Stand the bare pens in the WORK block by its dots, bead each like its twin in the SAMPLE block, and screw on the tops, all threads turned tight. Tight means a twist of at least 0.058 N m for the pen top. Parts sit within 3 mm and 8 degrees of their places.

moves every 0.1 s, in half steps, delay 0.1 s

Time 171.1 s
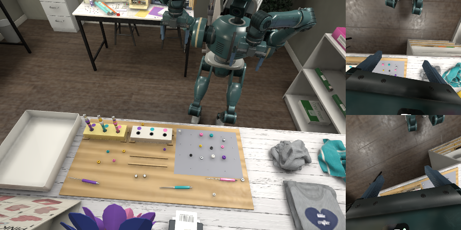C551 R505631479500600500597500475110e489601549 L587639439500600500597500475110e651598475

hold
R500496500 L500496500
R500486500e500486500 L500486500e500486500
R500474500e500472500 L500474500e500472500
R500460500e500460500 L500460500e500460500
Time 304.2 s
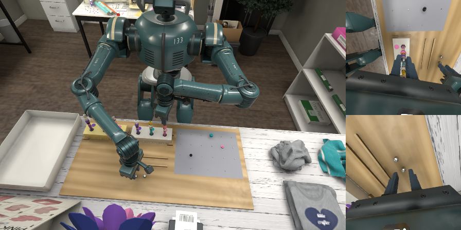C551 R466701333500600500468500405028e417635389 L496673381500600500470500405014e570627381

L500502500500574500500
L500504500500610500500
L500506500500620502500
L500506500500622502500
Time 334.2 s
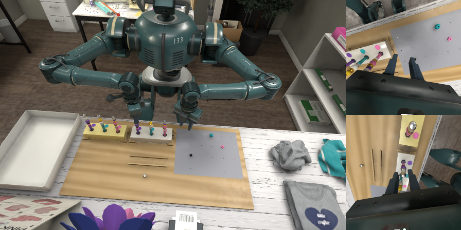C551 R463673384500600500459500591025e390620401 L519680379500600500585500448032e594626392

R500498500500378500500
R500496500500376500500
R500498500502378500500e500496498
R500500500502378500500
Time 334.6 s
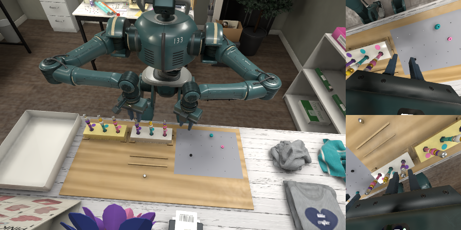C551 R463673384500600500403500525025e390621401 L519680379500600500585500448032e594626392

R500500500500376500500
R500500500500376500500
R500500500500378500500
R500500500500380498500
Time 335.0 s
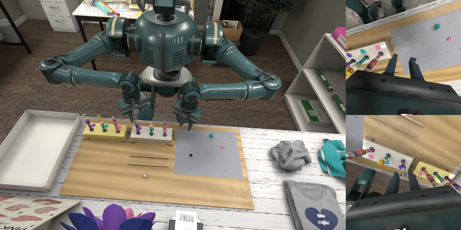C551 R463673384499600500420500440025e390621401 L519680379500600500585500448032e594626392

R500500500502378498500e500496500
R500500500502376500500
R500500500500376500500
R500500500500376500500
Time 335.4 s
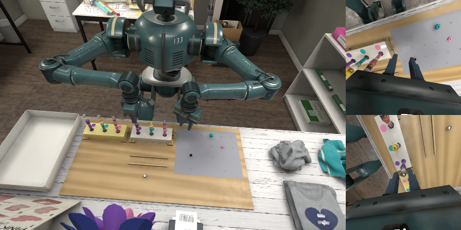C551 R463673384500600501495501400025e390621401 L519680379500600500585500448032e594626392

R500500500500376500500
R500500500500378500500
R500500500500378500500
R500500500500378500500e500496500
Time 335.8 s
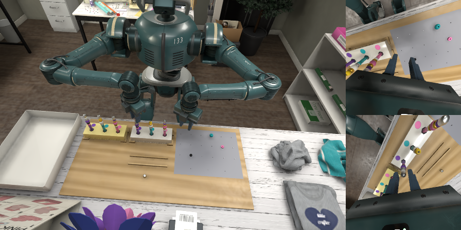C551 R463673384500600500582500443025e390622401 L519680379500600500585500448032e594626392

R500500500502378500500
R500500500502378500500
R500502500500376500500
R500502500500376500500
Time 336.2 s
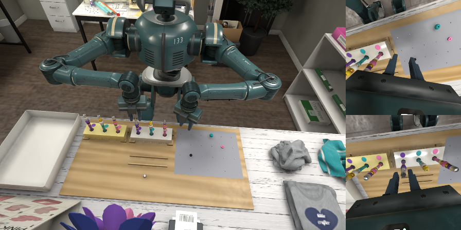C551 R463673384500600501596500528025e390622401 L519680379500600500585500448032e594626392

R500500500500378500500
R500500500500386500500
R500500500500428500500
R500500500500472500500
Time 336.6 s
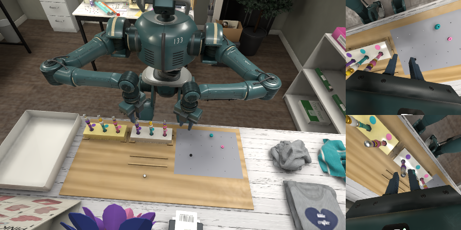C551 R463673384500600500551500586025e390623401 L519680379500600500585500448032e594626392

hold
hold
R500500500500500500484
hold
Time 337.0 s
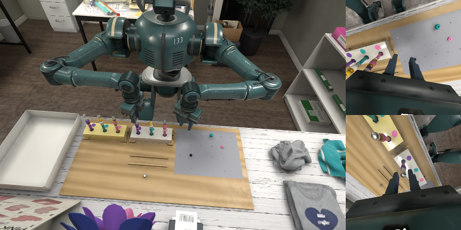C551 R463673384500600500539500592025e390623401 L519680379500600500585500448032e594626392

hold
hold
hold
hold
R500500500500510500495e500494500
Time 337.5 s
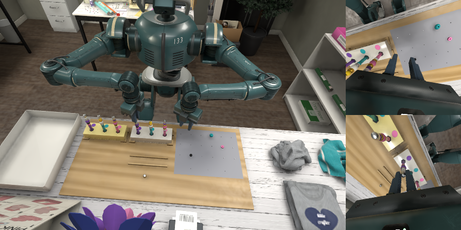C551 R463673384500600500539500592013e390623401 L519680379500600500585500448032e594626392

R500500500500550500500e500494500
R500502500500594500500
R498504500500618500500
R498504500500624500500
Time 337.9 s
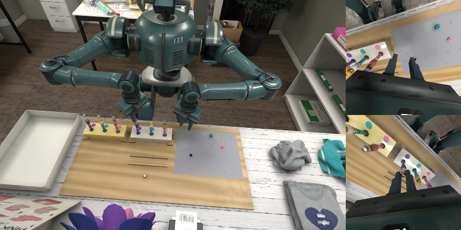C551 R463673384500600500576500565013e390622401 L519680379500600500585500448032e594626392

R500504500500622500500e498494500
R500504500500622500500
R500504500500622500500
R500504500500622500500
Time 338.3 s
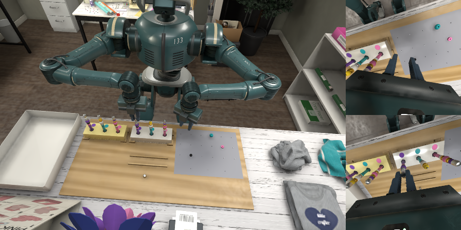C551 R463673384500600500598500482013e390622401 L520680379500600500585500448032e594626392

R500504500500622500500
R500504500500622500500
R500504500500624500500
R500504500500624500500e500498500
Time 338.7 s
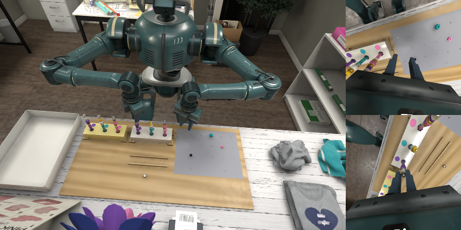C551 R463673384500600500538500407013e390622401 L519680379500600500585500448032e594626392

R500504500500624500500
R498504500500624500500
R498504502500622500500e502498500
R500504502500624500500
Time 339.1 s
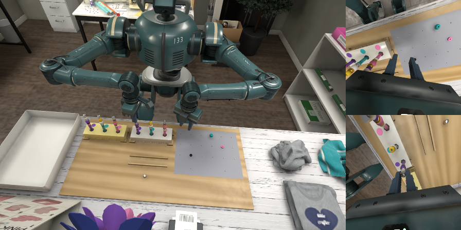C551 R463673384500600500451500413013e390622401 L519680380500600500585500448032e594626392

R500504500500622500500
R500504500500622500500
R500504500500622500500
R500504500500624500500e498494500
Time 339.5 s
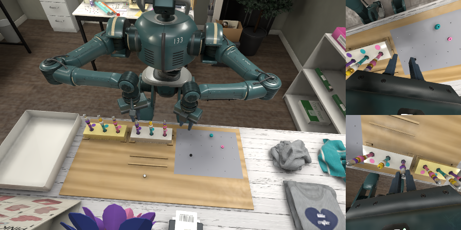C551 R463673384500600500404500472013e390622401 L519680379500600500585500448032e594626392

R500504500500622500500
R500504500500622500500
R500504500500624500500
R500504500500624500500
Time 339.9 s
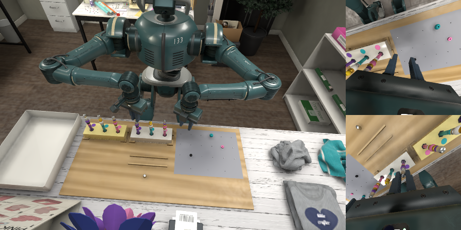C551 R463673384500600500418500557013e390621401 L519680380500600500585500448032e594626392

R500504500500622500500
R500504500500616500500e498496500
R500504500500574500500
hold
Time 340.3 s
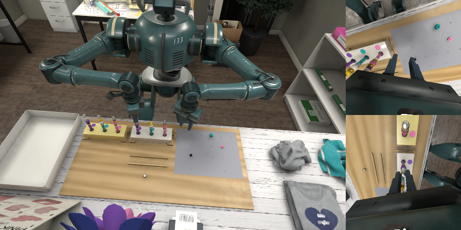C551 R463673384500600500490500600013e390621401 L519680379500600500585500448032e594626392

hold
hold
R500504500500500500512
hold
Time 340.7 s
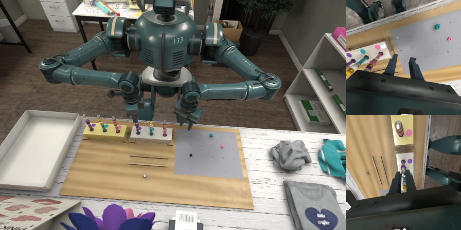C551 R463673384500600500492500600014e390621401 L519680379500600500585500448032e594626392

hold
hold
R500500500500472500500
R500498500500426500500
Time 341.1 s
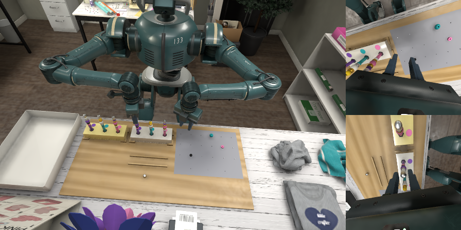C551 R463674384500600500490500600025e390621401 L519680379500600500585500448032e594626392

R500496500500392500500
R500496500500378500500
R500498500500378500500
R500500500500376500500
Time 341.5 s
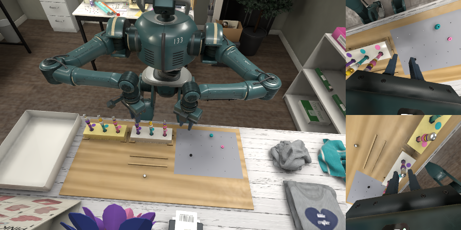C551 R463673384500600500417500556025e390622401 L519680379500600500585500448032e594626392

R500500500500378500500
R500500500500376500500e500496500
R500500500500376500500
R500500500500378500500
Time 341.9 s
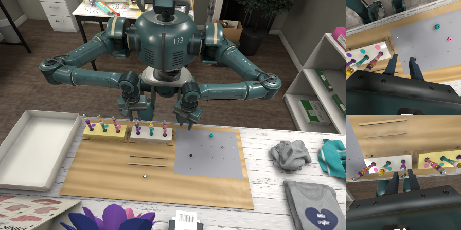C551 R463673384500600500402500481025e390622401 L519680379500600500585500448032e594626392

R500500500500378500500
R500500500500376500500
R500500500502376500500
R500500500502378500500
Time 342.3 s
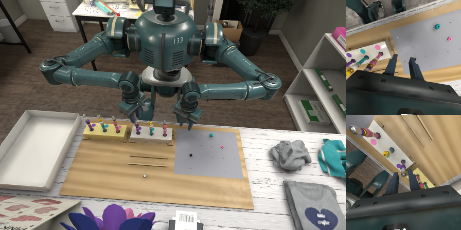C551 R463673384500600500464500407025e390622401 L519680379500600500585500448032e594626392

R500500500500378500500e500498500
R500500500500376500500
R500500500500376500500
R500500500500378500500
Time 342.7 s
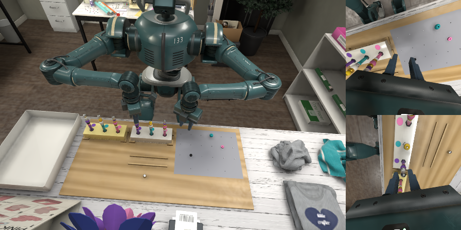C551 R463673384500600500539501408025e390622401 L519680379500600500585500448032e594626392

R500500500500376500500
R500500500500376500500e500498500
R500500500502378500500
R500500500502378500500
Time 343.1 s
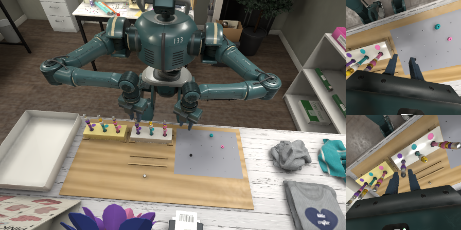C551 R463673384500600500599500484025e390622401 L519680379500600500585500448032e594626392

R500500500500378500500
R500500500500378500500
R500500500500376500500e500496500
R500500500500378500500
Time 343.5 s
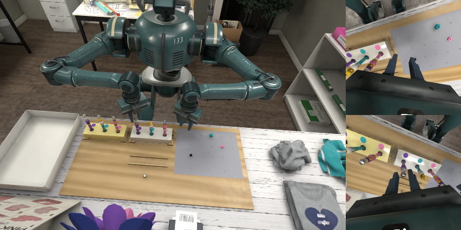C551 R463673384500600500575500567025e390623401 L519680379500600500585500448032e594626392

R500500500500404500500
R500500500500450500500
R500500500
hold
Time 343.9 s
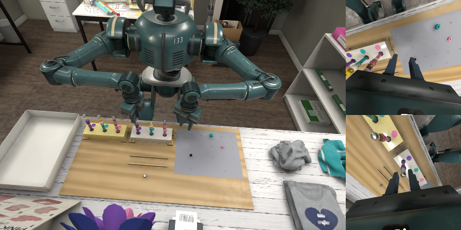C551 R463673384500600500539500592025e390623401 L519680379500600500585500448032e594626392

hold
R500500500500500500484
hold
hold
hold
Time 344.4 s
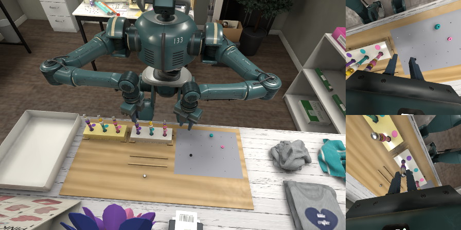C551 R463673384500600500539500592014e390623401 L519680379500600500585500448032e594626392

hold
R500500500500500500495
R500500500500526500500
R500502500500574500500
R500504500500610500500
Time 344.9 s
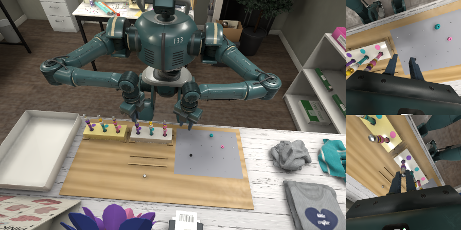C551 R463673384500600500552500586013e390623401 L519680379500600500585500448032e594626392

R500506500500622500500e500500500
R500506500500624500500
R498506500500622500500
R498506500500622500500e500496500
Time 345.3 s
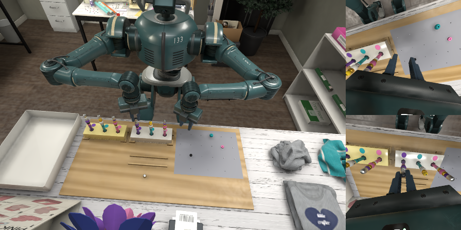C551 R463673384500600500600500505013e390623401 L519680380500600500585500448032e594626392

R498506500500624500500
R500506500500624500500
R500506500500622500500
R500506500500622500500
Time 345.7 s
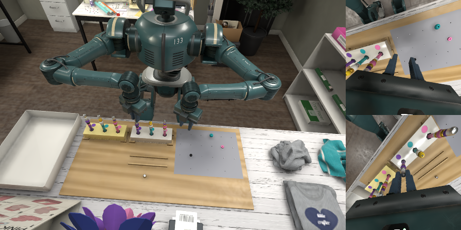C551 R463673384500600500566500425013e390622401 L519680379500600500585500448032e594626392

R500506500500624500500
R500506500500622500500
R500506500500624500500e500500500
R498506500500624500500
